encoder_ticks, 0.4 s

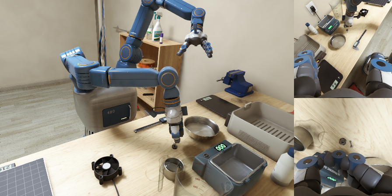R joints 10 81 74 61 84 -81 93, 653 19 65, 29 10 -95, -70 70 -14, 0, tips 0 -34 116, 15 -19 89, -15 -8 108. L joints 16 -3 -6 105 32 57 -7, 444 288 303, 53 -52 -67, -78 -62 -14, 115, tips 0 72 116, 15 -71 117, -15 -71 117. Torso joints 151. Camera 1033 -416 495, -72 53 -46, 57 82 6
2156,2969,2893,2736,2999,1130,3110,0,0,-34,116,15,-19,89,-15,-8,108,2236,2010,1975,3245,2407,2696,1973,115,0,72,116,15,-71,117,-15,-71,117,151

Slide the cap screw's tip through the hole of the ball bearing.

2172,2947,2870,2816,2973,1148,2990,0,0,-35,116,15,-19,89,-15,-8,108,2236,2010,1975,3245,2407,2696,1973,115,0,72,116,15,-71,117,-15,-71,117,151
